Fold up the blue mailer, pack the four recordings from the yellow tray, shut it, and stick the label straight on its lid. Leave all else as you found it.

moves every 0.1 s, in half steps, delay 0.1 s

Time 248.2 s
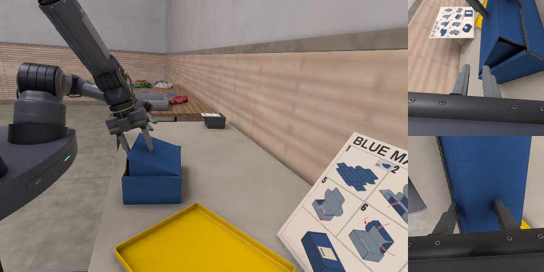C518 R455571416532595503595468507058e416454369 L458560459566525429457590492026e346533523

R484518497 L545464532500476500500
R482518497499500504522 L538468527500480500500
R482518497501500506500 L521478518500488498500
R484522497501500508500 L509490506500494498500
R487524496498500510500
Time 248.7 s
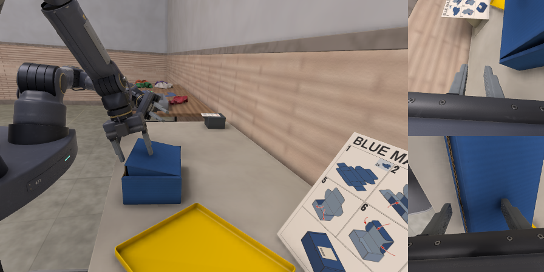C518 R452577415527596502596473507080e418457371 L467553465575525439459590486026e349527524

R490522498499500508500
R494522497
R496522497501500504500
R496516497
hold
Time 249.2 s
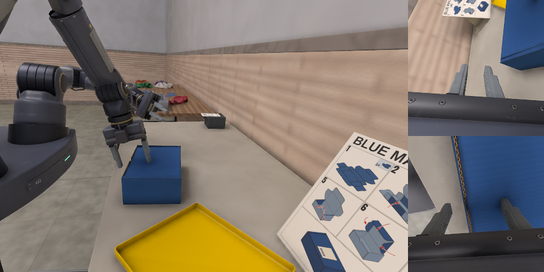C518 R451581415524597502597476507080e421459373 L467553465576525439459590486026e349527524

hold
hold
R496508497 L502498502
R496486497 L515500519502494498500
R498462498 L534504540507486497500
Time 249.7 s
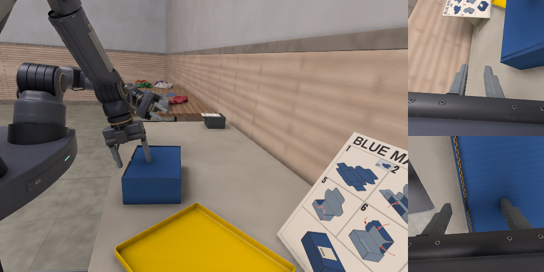C518 R450580415524597502597476507080e420459372 L468554467577525441460591486026e349528524

R505446495499502504500 L550508561509478495500
R511450486500508502492 L560508575511474494500
R532462467504522503500 L565510580512474492500
R556472449505536505483 L567510583512472492500
R572480433505544507500 L567510583511472494500
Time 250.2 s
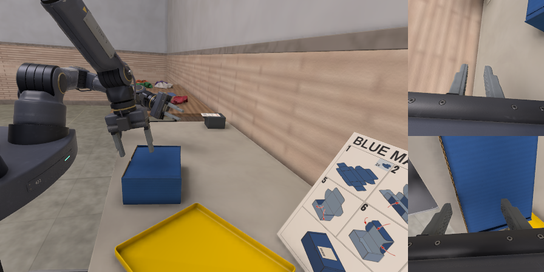C518 R457569409521598500597479492080e421455360 L484557487589525461468594487026e357528526

R573480431505546507475 L565508582511472494500
R573480429505548505500 L563508584512472492500
R575478430503548505467 L563508584514472492500
R575478432503548505500 L565508584514470492500
R575480430505548505461 L565508584512470492500
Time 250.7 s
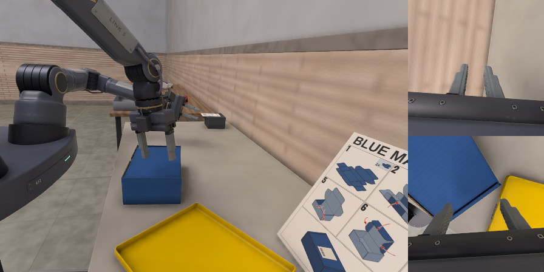C518 R477564391515599497586486451062e426456350 L503559509597521488478597490026e370529527

R573480431505548505500 L563510582511472494500
R575480430505548507482 L563508584511472494500
R575480432505548507500 L563506582512472492500e563522490
R575480432505548505500 L559508581512472492500e565530487
R575478432505546505500 L549506569509476493500e559522486
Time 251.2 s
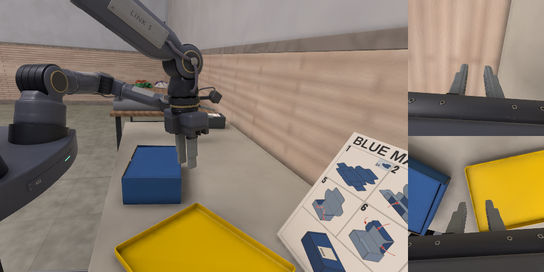C518 R497559373507600497556493418030e433461343 L520562531598514514486599495026e386534525

R573480431505546505500 L538504551507482497500
R573478431503548505500 L522500528504488499500
R572480433503546505500
R560482445503540505500
R546486455504530503500
